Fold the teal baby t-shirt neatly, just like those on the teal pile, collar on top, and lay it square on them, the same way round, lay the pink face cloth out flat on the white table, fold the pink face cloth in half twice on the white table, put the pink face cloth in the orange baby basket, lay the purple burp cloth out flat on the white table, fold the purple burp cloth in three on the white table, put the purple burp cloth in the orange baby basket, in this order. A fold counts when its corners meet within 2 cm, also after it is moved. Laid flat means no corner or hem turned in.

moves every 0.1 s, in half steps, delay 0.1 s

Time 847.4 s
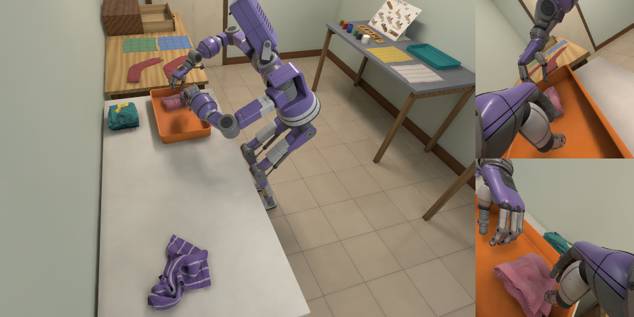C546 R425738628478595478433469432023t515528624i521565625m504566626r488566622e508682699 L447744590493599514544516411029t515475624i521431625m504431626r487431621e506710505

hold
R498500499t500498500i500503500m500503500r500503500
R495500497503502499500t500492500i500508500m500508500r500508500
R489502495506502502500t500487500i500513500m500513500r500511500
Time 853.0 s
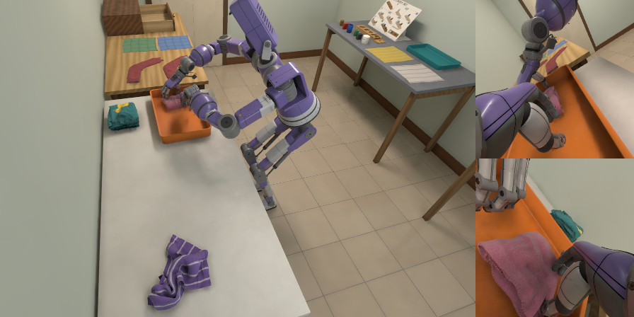C546 R415750626480598505428489432058t515511624i521583626m504583626r488584622e496692689 L447743590493599514544516411029t515475624i521431625m504431626r487431621e507709505

R494502498500506500500t500485499i500515498
R494502498502506501500t501490499i499509499
R494502498502508501500t501495499
R494500498500508500500t501500500i500496501r500499500
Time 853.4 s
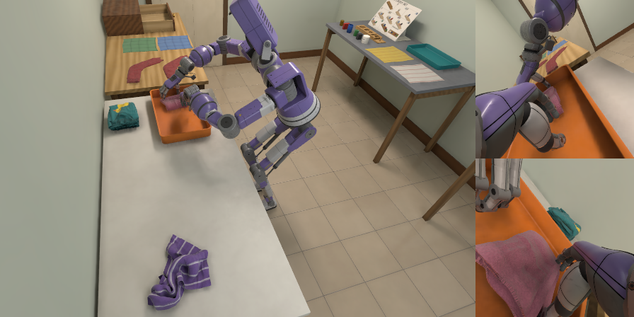C546 R414751625480598506425489435090t515493624i521602624m504595626r488596622e495693689 L447744590493599514544516411029t515475624i521431625m504431626r487431621e506709505

R494502498500506500500t500510502i500490502m500498500r500494500
R494502498500506500500t501518503i500487502m500496500
R494502498500506500500t500521503i500488502m500495500
Rt501514501
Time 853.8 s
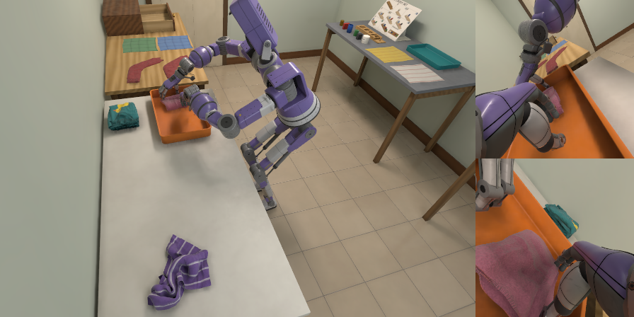C546 R413751625480598507421489439080t515499625i521594626m504593626r488591622e494694688 L447744590493599514544516411029t515475624i521431625m504431626r487431621e506709505

Rt500505500i500497500r500499500
Rt500498499i500500499m500501500r500498500
Rt500495499i500501499m500500499r500497500
Rt500495499r500497500
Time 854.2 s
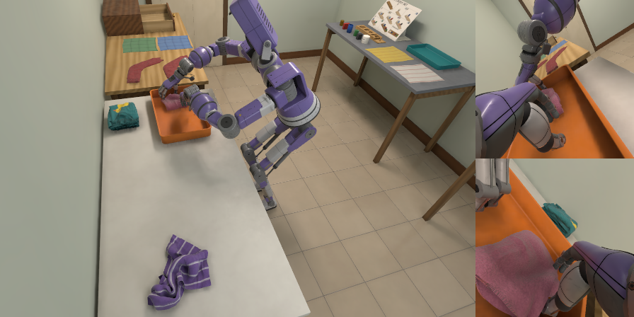C546 R412751625480598507420489441064t515510626i521589626m504590626r488590622e494694687 L447744590493599514544516411029t515475624i521431625m504431626r487431621e506709505

Rm500499500r500497500
Ri500499500m500499501
Rt500498500r500498500
Rm500499500
hold
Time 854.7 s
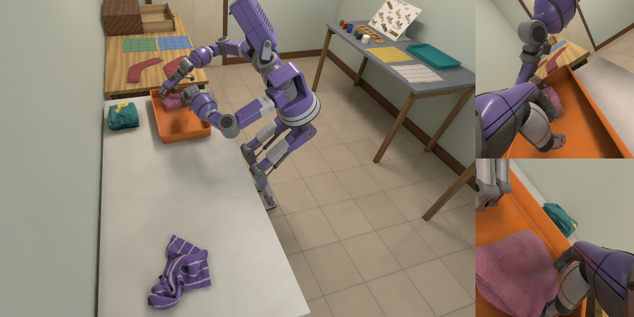C546 R412751625480598507420489441070t515504625i521590626m504589625r488585622e494694687 L447744590493599514544516411029t515475624i521431625m504431626r487431621e506709505

Rt500499500
R500500500500502500500i500500499
R502496501
R501488503t501499499
R499480502i500500501
R499474502r500499500
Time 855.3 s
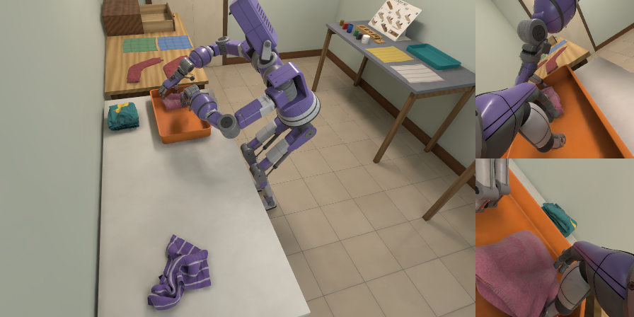C546 R412750625481598508420489441071t515504625i521590625m504589625r488585622e494694688 L447744590493599514544516411029t515475624i521431625m504431626r487431621e506709505

R502472501497498501500t500501500i500498500m500499500r500498500
R503470502496498502500t500496500i500504500m500506500r500510500
R504476501496498502500t500495500i500506500r500512500
R503484502497498501500m500506500
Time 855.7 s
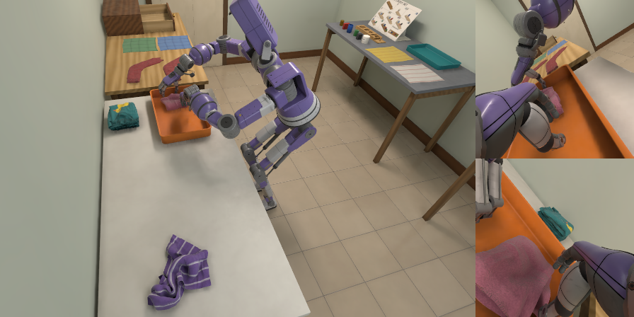C546 R413744626480598506420487441072t515503624i521590625m504590625r488586622e495692689 L447744590493599514544516411029t515475624i521431625m504431626r487431621e506709505

Ri500502500
hold
hold
R504498501497498501500t500507500i500496500m500494500r500495500
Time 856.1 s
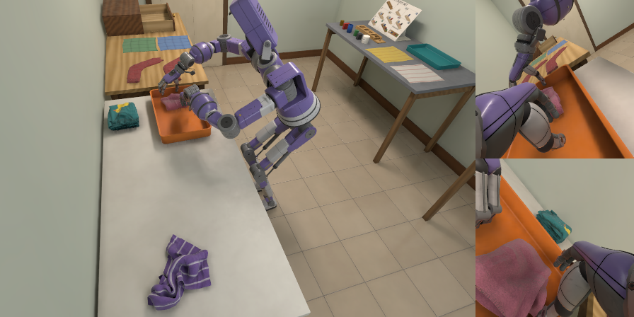C546 R413742626479598505421486440082t515498624i521595626m504595625r488596622e496691690 L447744590493599514544516411029t515475624i521431625m504431626r487431621e507709505

R509496501494496501500t500513500i500490500m500489500r500490500
R512494503492494502500t500513500i500489500m500488500r500489500
R516494505490492501500t500512500i500490500m500488500r500489500
R520492506487490501500t500511500i500489500m500488500r500489500
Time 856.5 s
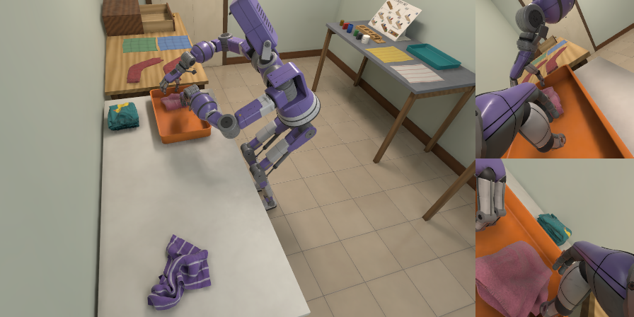C546 R415741626479598500423483438059t515510624i521585626m504584625r488586622e498690691 L447744590493599514544516411029t515475624i521431625m504431626r487431621e507709505

R523490505484488502500t500510500i500489500m500488500r500488500
R524490504484486502500t500509500i500488500m500488500r500488500
R523490505484486502500t500509500m500495500r500493500
R521492504486488500500t500502500i500494500m500495500r500494500
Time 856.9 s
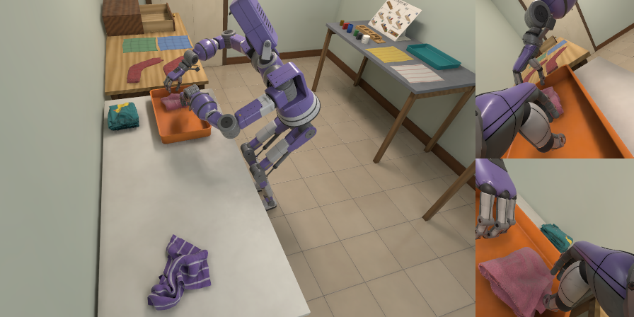C546 R420739626478597488429475434033t515522624i521571626m504569626r488571622e503686695 L447744590493599514544516411029t515475624i521431625m504431626r487431621e507709505

R518492505487490501500t500503500i500495500
R512494503490492501500t500501500i500497500m500499500
R508496503493494500500t500509498i500494498m500497499
Rt499500500i500499500m500499500
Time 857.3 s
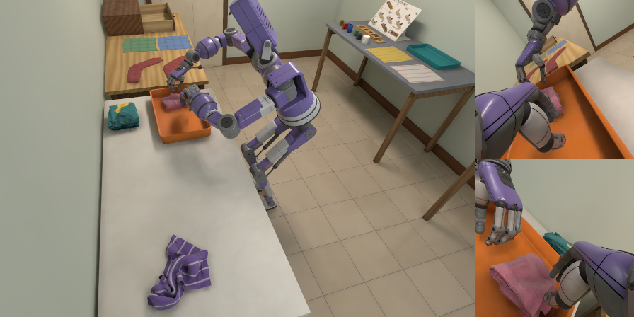C546 R423738627478595478434469431025t515526624i521566626m504567625r488567622e506683697 L447744590493599514544516411029t515475624i521431625m504431626r487431621e507709505

Rt500505499i500497499m500497499
Rt500498501i500502501m500501500
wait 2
Ri500501500
Ri500501500
Rt500496501i500506501m500496498r500498499
Rt499484502i498519502m501484486r500488493
Rt500471501i496529501m501479469r501477476
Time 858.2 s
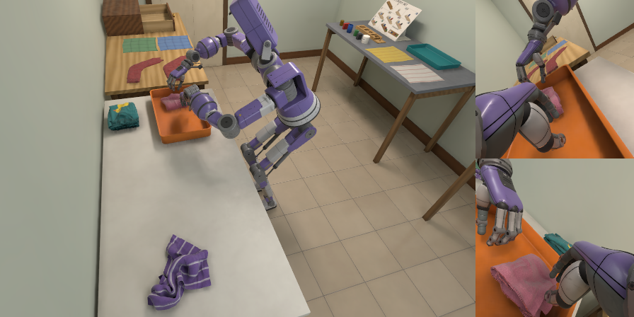C546 R423738627479595477435469431024t515527625i521567626m504565625r488567622e507683698 L447744590493599514544516411029t515475624i521431625m504431626r487431621e506709505

Rt501467498i495532497m502482460r502475457
Rt501475497i496522496m501494466r501488457
Rt500486497m501499484r501496473
Rm500499494r501502488
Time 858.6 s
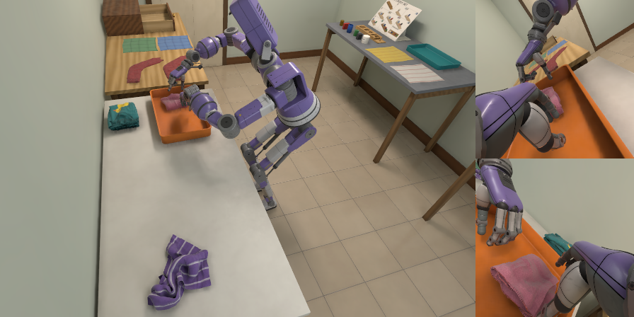C546 R423738627479595477435469431064t515493625i516602625m506543583r489539580e507683698 L447744590493599514544516411029t515475624i521431625m504431626r487431621e506709505

Rm500500496r500500494
Rt500503501i500497501
R501500498503504499500t500509501i500492501m500501498
R501500498506508499500t500511501i500488501
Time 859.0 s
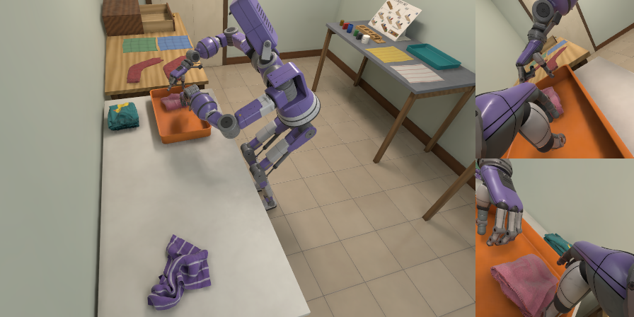C546 R423738627479595477435469431070t515488623i515603625m506543575r490540566e507683698 L447744590493599514544516411029t515475624i521431625m504431626r487431621e506709505

R499498497510514499500t500512500i500490500
R499500497513518499500t500511500
R498500496516524498500t500512500i500494499
R495498497517528499500t500514500i500490500
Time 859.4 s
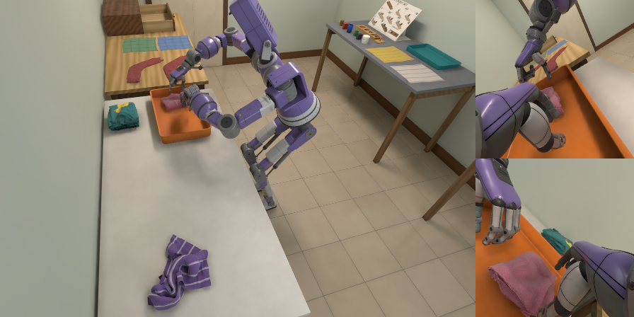C546 R423738627478596485428474435049t515503624i515590626m506544574r490540566e506683697 L447744590493599514544516411029t515475624i521431625m504431626r487431621e506709505

R495498497517530499500t500511500i500489500
R495498497518528498500t500502500i500498500
R495500497518528495500t501512498i501488498m500500498r500500498
R495500497516528494500t500501500i500496500m501500500r501500500
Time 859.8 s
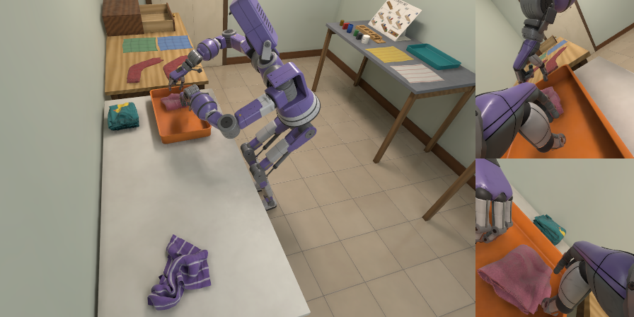C546 R423738627478597502416482448031t515516624i515580626m506544574r490540566e502686695 L447744590493599514544516411029t515475624i521431625m504431626r487431621e506709505

R497502498514526493500i500498500m500500501
R497504498514526493500t500497501i499502501m500500501r500500501e467516474
R496510499514528493500
R496512499514528493500
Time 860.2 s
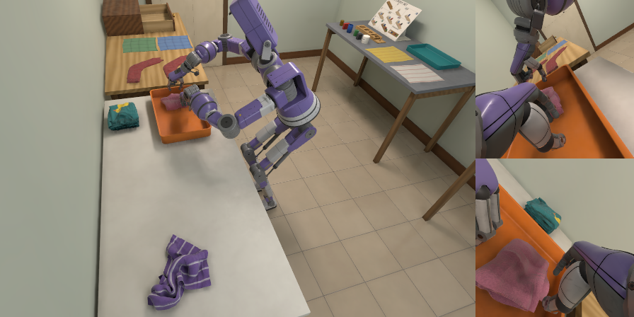C546 R422738627485598516407491464027t515518624i515576625m506544575r490540566e496691690 L447744590493599514544516411029t515475624i521431625m504431626r487431621e506709505

R496516499514526490500
R494518501511526490500
R494518501508524491500
R496516502508520491500
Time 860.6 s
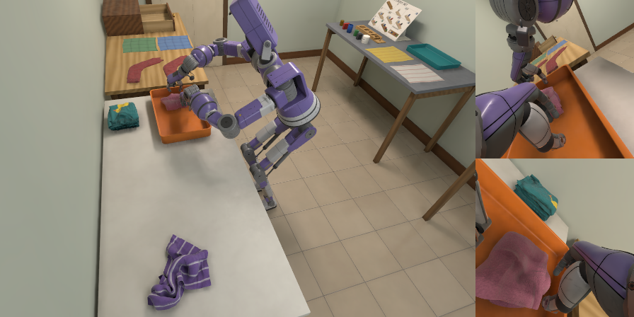C546 R421741627495596527401499483027t515518625i515576626m506544574r490540566e489695683 L447744590493599514544516411029t515475624i521431625m504431626r487431621e506709505

R496514502507516493500
R497510501505512496500
hold
hold
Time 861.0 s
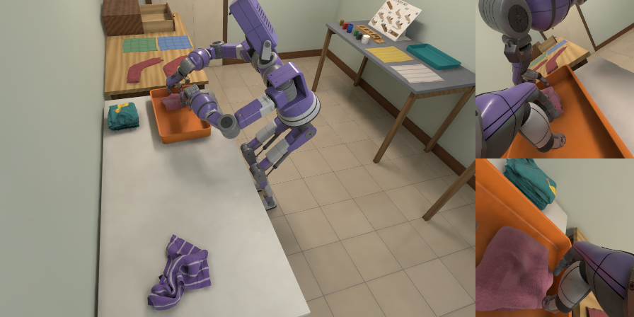C546 R421744628503595531400505495027t515518625i515576626m506544574r490540566e485697678 L447744590493599514544516411029t515475624i521431625m504431626r487431621e506709505

R500500500500500500500
hold
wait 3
L504498493500498500500
L507494485
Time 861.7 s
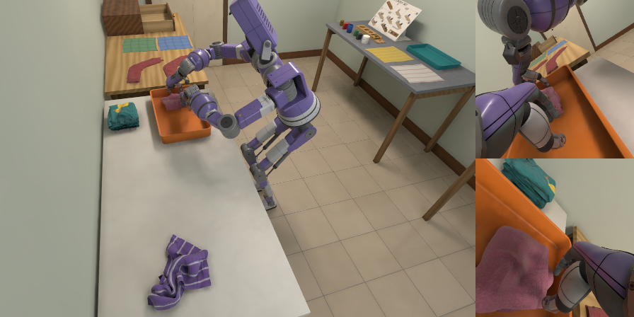C546 R421744628504595531400505496027t515518625i515576626m506544574r490540566e485698677 L447743590493599514544516411029t515475624i521431625m504431626r487431621e506709505

L511490476498496499500
L513486468497494498500
L518482462497492498500
L521482456497490498500
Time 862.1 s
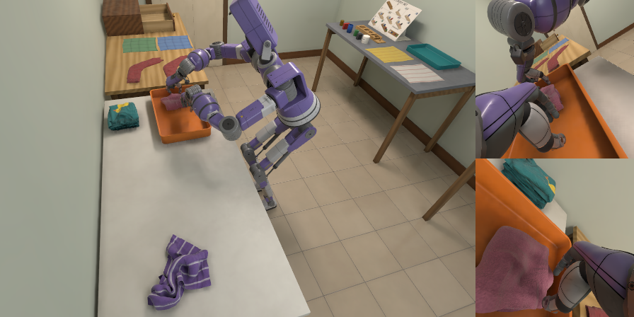C546 R421744628504595531400505496027t515518625i515576626m506544574r490540566e485698677 L449741584493599513547514413029t515475624i521431625m504431626r487431621e508709501

L522480452497490498500
L522480455497492498500
L519482460497492498500
L516486465498492499500
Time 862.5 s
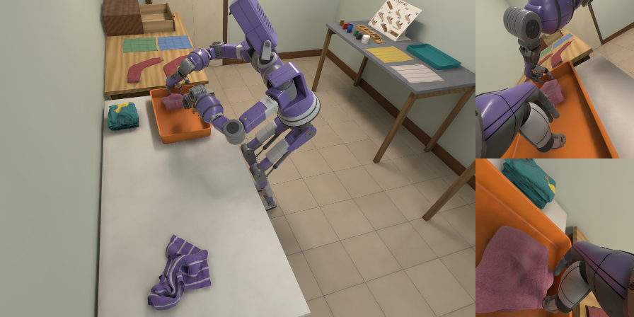C546 R421744628504595531400505496027t515518625i515576626m506544574r490540566e485698677 L454737575494599510553512416029t515475624i521431625m504431626r487431621e513707493

L511490472498494499500
L510492480
hold
L501498498
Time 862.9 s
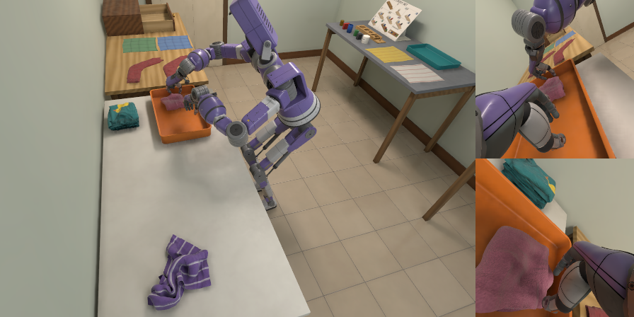C546 R421744628504595531400505496027t515518625i515576626m506544574r490540566e485698677 L456735570494599509556511418029t515475624i521431625m504431626r487431621e516706488

hold
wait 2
R500502500
R500504500
R500506500
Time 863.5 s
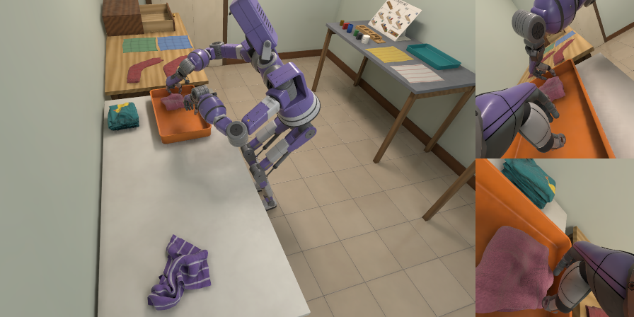C546 R421744628503595531400505496027t515518625i515576626m506544574r490540566e485698677 L456735570494599509556511418029t515475624i521431625m504431626r487431621e516706488

R500508500
R500510500
R500510500
R500510500
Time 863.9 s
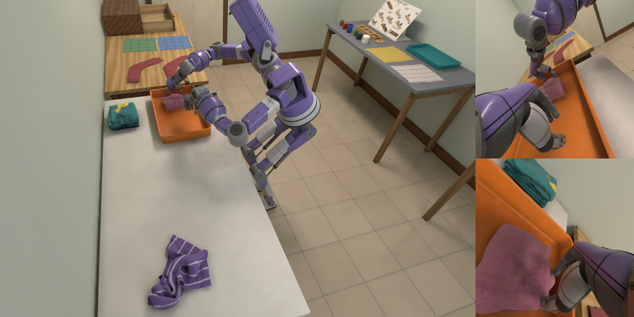C546 R421746628503595531400505496027t515518625i515576626m506544574r490540566e485698677 L456735570494599509556511418029t515475624i521431625m504431626r487431621e516706488

R502510501
R502510501
R500508500
R498508499
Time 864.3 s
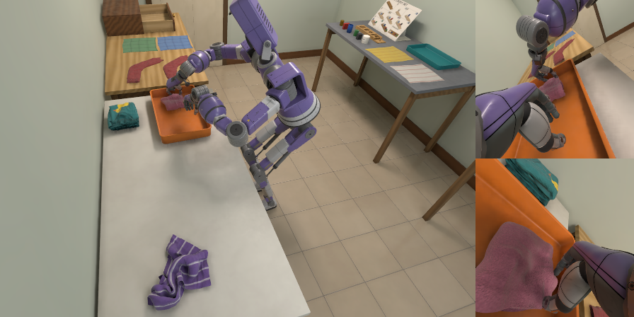C546 R421748628504595531400505496027t515518625i515576626m506544574r490540566e485699677 L456735570494599509556511418029t515475624i521431625m504431626r487431621e516706488

R500508500
R500510500
R500510500
R500510500
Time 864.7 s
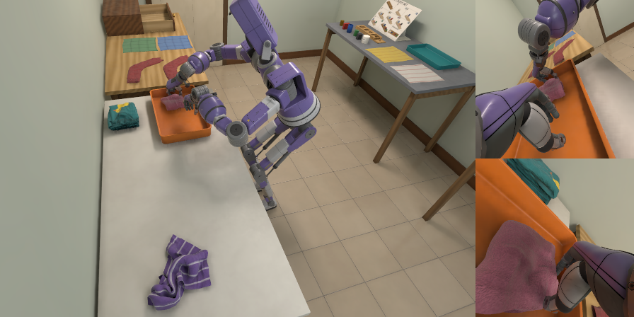C546 R421750628503595531400505496027t515518625i515576626m506544574r490540566e486700677 L456735570494599509556511418029t515475624i521431625m504431626r487431621e516706488

R502510501
R502510501
R500510500
R499510502
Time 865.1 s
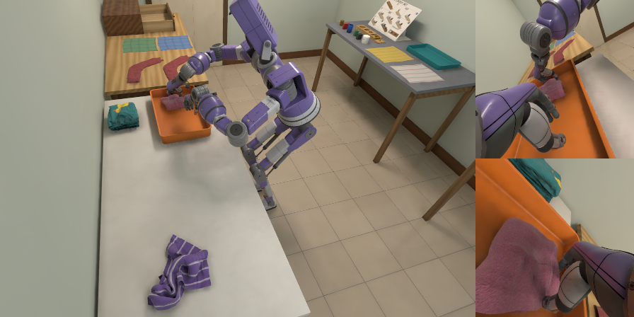C546 R421751628504595531400505496027t515518625i515576626m506544574r490540566e486700677 L456735570494599509556511418029t515475624i521431625m504431626r487431621e516706488

R499508502
R500500500
hold
Ri500500499
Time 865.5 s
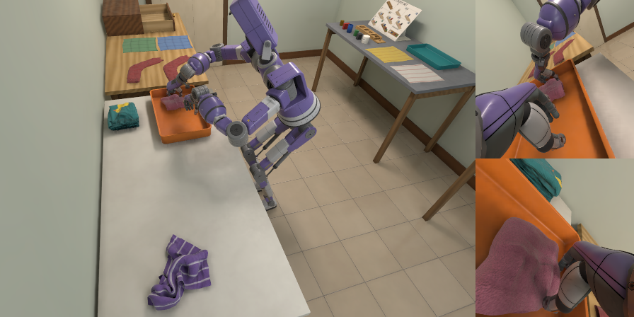C546 R421752628504595531400505496027t515518624i515576626m506544574r490540566e486701677 L456735570494599509556511418029t515475624i521431625m504431626r487431621e516706488

hold
hold
hold
Ri500500501
hold
Rt501500499
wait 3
Rt501501501
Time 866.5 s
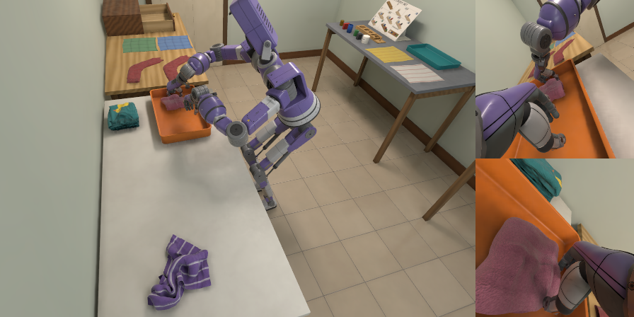C546 R421752628504595531400505496027t515518624i515576626m506544574r490540566e486701677 L456735570494599509556511418029t515475624i521431625m504431626r487431621e516706488

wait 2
R499500502499500497500
R499500502499500494500
R497502501499500494500
R497504501499500494500
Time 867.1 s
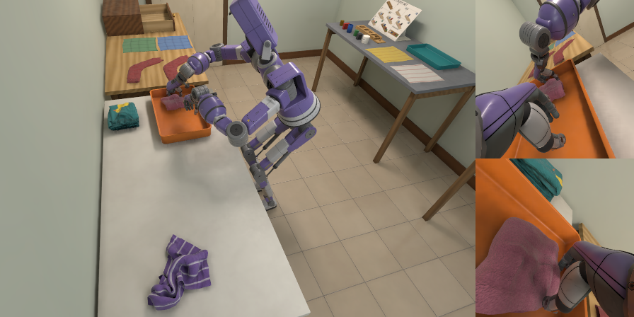C546 R421752628506595531400508496027t515518624i515576626m506544574r490540566e486700677 L456735570494599509556511418029t515475624i521431625m504431626r487431621e516706488

R497504501502502494500
R499502502502502494500
R500502500i500499499
hold
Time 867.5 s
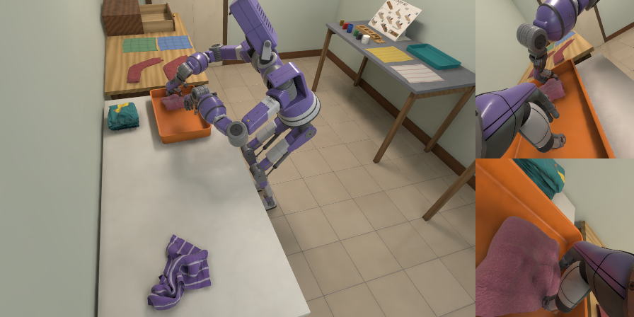C546 R421752628510594531401512497027t515518625i515576626m506544574r490540566e484701675 L456735570494599509556511418029t515475624i521431625m504431626r487431621e516706488

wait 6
R498502499499500497500
hold
hold
R500502500499500497500i500500501
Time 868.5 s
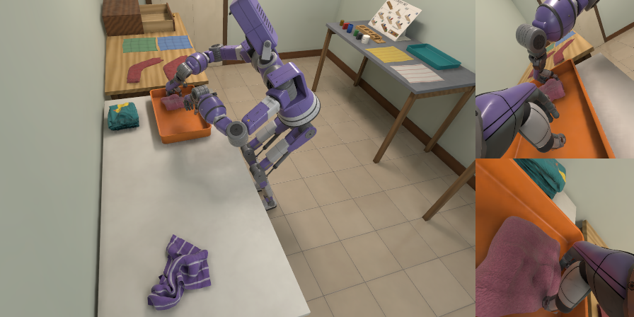C546 R421752628512594531401513497027t515518625i515575625m506544574r490540566e484701675 L456735570494599509556511418029t515475624i521431625m504431626r487431621e516706488

hold
R500504500i500501501
hold
Rt500501499
hold
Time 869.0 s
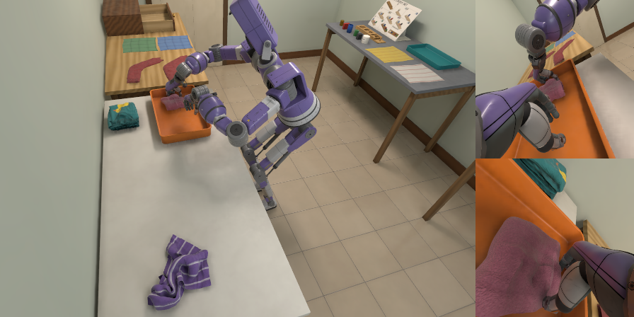C546 R421752628512594531401514497026t514518624i515575626m506543574r490540566e484701675 L456735570494599509556511418029t515475624i521431625m504431626r487431621e516706488

hold
Rt501501500
hold
hold
Ri501502500
hold
Rt502501501
hold
hold
Ri500502500
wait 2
R499496502
R498486503
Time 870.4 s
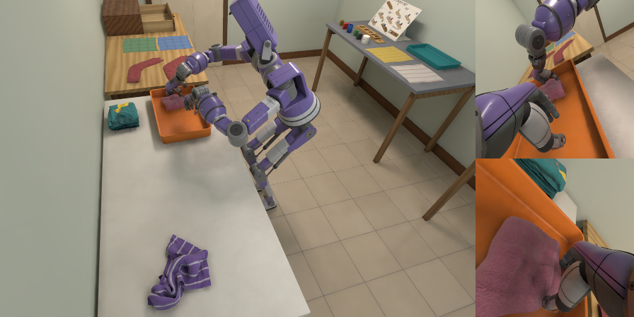C546 R421752628512594531401514497026t515518625i515576625m506543574r490540566e484701675 L456735570494599509556511418029t515475624i521431625m504431626r487431621e516706488

R498478503
R502474501501500503500t500500499i500499500
R507474500501502506500
R512478500501504510500t499499500
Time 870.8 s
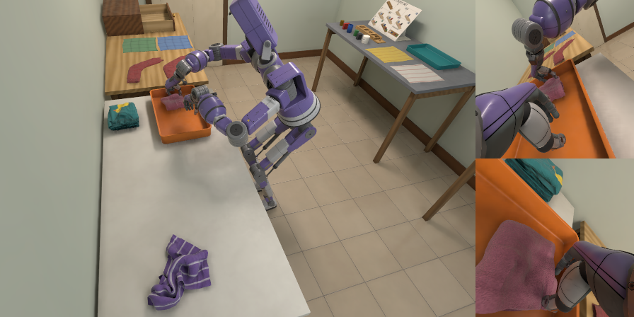C546 R421747628511594531401513497026t516519624i515577625m506543574r490540566e484699675 L456735570494599509556511418029t515475624i521431625m504431626r487431621e516706488

R514484500501504510500
R512490500500504507500
R506494499
hold
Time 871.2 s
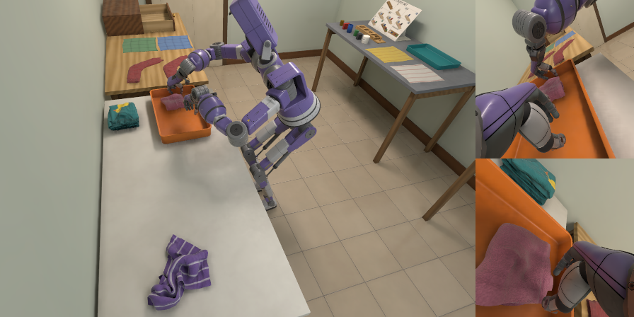C546 R423744628507595531400507500027t515518625i515576625m506543574r490540566e485698677 L456735570494599509556511418029t515475624i521431625m504431626r487431621e516706488

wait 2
Rt500503500i500497500
Rt500506500i500492500
Ri500495500
Rt500505500i500495500
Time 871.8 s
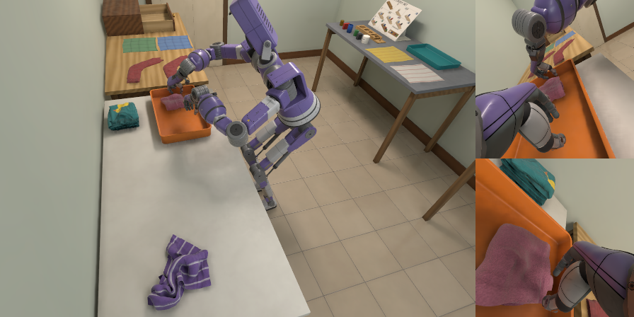C546 R423744628507595531400507500023t515520625i515573625m506543574r490540566e485698677 L456735570494599509556511418029t515475624i521431625m504431626r487431621e516706488

Rt500505500i500495500
Rt500503499i500497499
Rt500512497i501488497m500500498r500500498
Rt500503499i500498499m500500499r501500500
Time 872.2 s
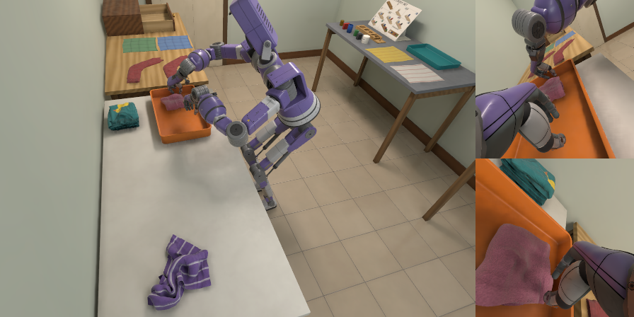C546 R423744628507595531400507500014t515526625i515567625m506543574r490540566e485698677 L456735570494599509556511418029t515475624i521431625m504431626r487431621e516706488

Rt500509498i501492498m500500498r500500499
Rt499496502i499505502m500500501r500500501
Rt500501500i500499500
Rt500494502i499505502
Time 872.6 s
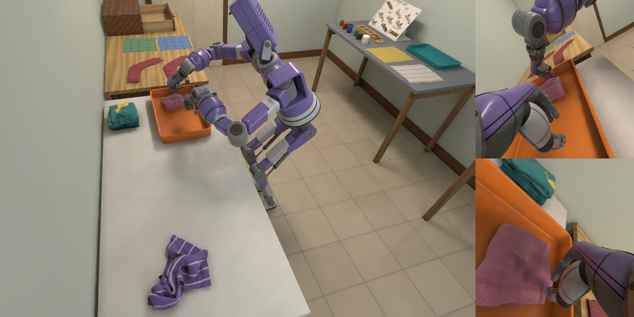C546 R423744628507595531400507500006t515532624i516563625m506543573r490540565e485698677 L456735570494599509556511418029t515475624i521431625m504431626r487431621e516706488

hold
hold
R502502501501504503500t500496500i500504500
R502506501501510506500
R502508501501512506500
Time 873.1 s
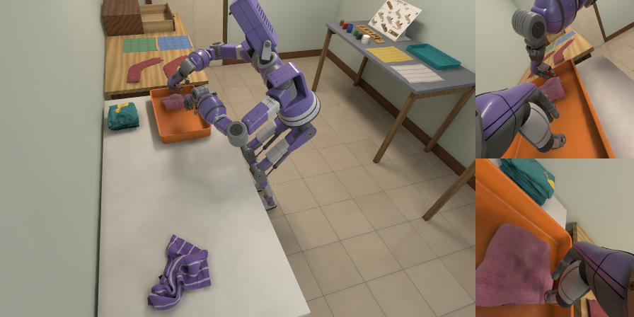C546 R423744628506595531400507501013t515527625i515566626m506543574r490540566e485699677 L456735570494599509556511418029t515475624i521431625m504431626r487431621e516706488

R502506501501512506500
R503506502501512506500
R502506501499512504500
R502504501501508503500
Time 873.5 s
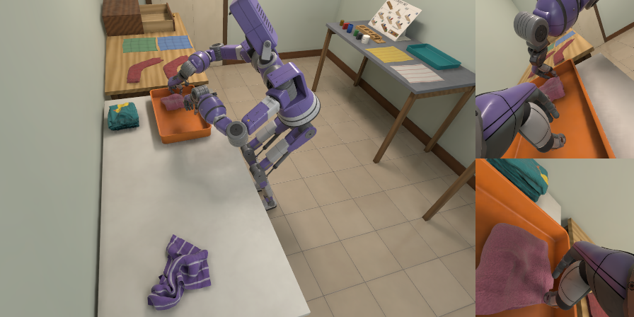C546 R423746629505595531401502510016t515525625i515569625m506543574r490540566e485700676 L456735570494599509556511418029t515475624i521431625m504431626r487431621e516706488

R500502500
hold
hold
hold
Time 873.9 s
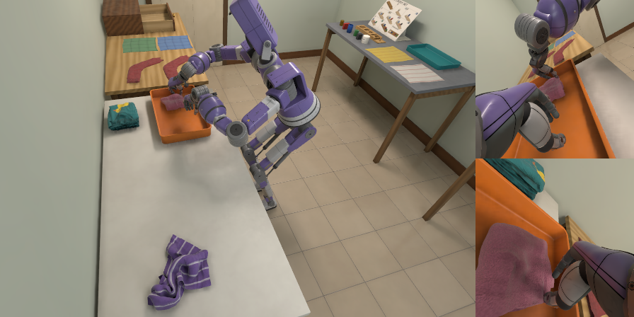C546 R423746629505595531401501513016t515525625i515569625m506543574r490540566e485701676 L456735570494599509556511418029t515475624i521431625m504431626r487431621e516706488

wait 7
R500504500
R500508500
R500512500498500499500
R500514500
R500516500
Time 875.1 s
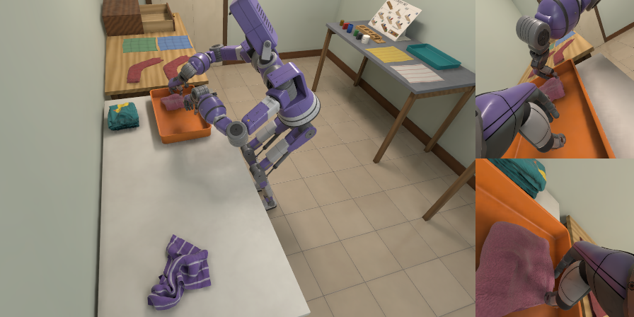C546 R423748629505595530401502513016t515525625i515569625m506543574r490540566e485701676 L456735570494599509556511418029t515475624i521431625m504431626r487431621e516706488

R500518500499500497500
R500516500
R500512500
R500506500i499499500
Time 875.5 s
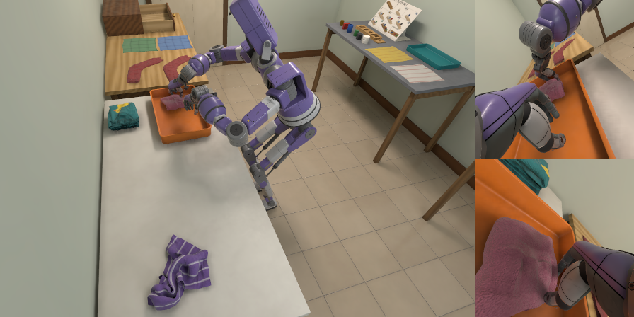C546 R423751629507595530401503513016t515525624i515570626m506543574r490540566e485702675 L456735570494599509556511418029t515475624i521431625m504431626r487431621e516706488

hold
hold
hold
Ri500499500
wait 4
Rt501499500
hold
Ri501499499
R502502501
hold
Ri500499500
Rt501503500i500498500
Rt501507499i501494499m500500498r500500498
Rt501513497i501488497m500500497r500500497
